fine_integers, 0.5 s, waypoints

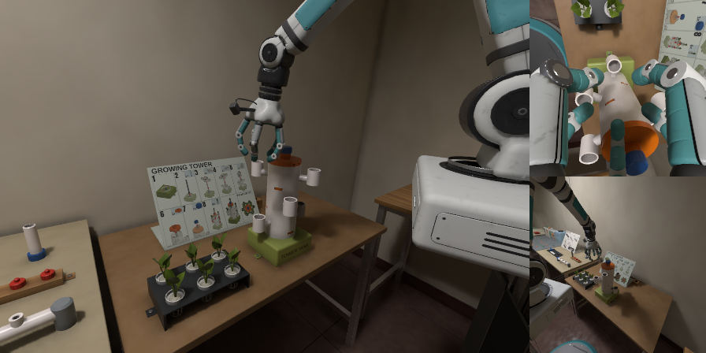R 547 -6 1115, 17 -2 -99, 24 -97 6, 59, tips 0 -37 146, 36 -12 146, 22 30 146, -22 30 146, -36 -12 146. Base. Camera 199 564 1254, 47 -83 -30, -86 -51 5
54725,-553,111481,30646,3751,2557,5892,0,-3744,14632,3607,-1164,14627,2214,3019,14639,-2212,3028,14621,-3556,-1196,14619,0,0,0

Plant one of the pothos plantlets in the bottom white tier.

55157,7696,99711,26727,15113,1619,5941,0,-3728,14609,3537,-1156,14610,2194,3009,14612,-2185,2999,14629,-3524,-1172,14603,6,1,1
